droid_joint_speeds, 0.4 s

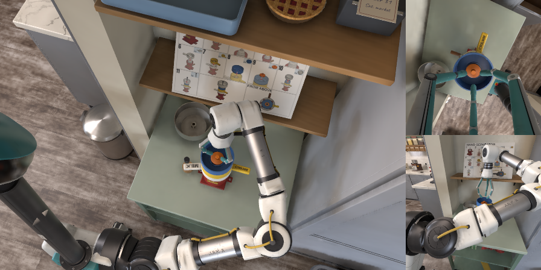R joints 147 66 -112 97 -69 107 45, 492 -337 303, -1 2 -100, -97 24 2, 37, tips 0 -25 199, 22 12 199, -21 13 199. Torso joints 193. Base. Camera 84 -379 1474, 37 9 -93, 23 -97 0

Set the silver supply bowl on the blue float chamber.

[0.00, 0.00, 0.01, 0.00, 0.00, 0.01, 0.00, 0.79, 0.000, 0.000, 0.000, 0.000, 0.000, 0.000, 0.000, 0.000, 0.000, 0.000, 0.000, 0.000, 0.000]
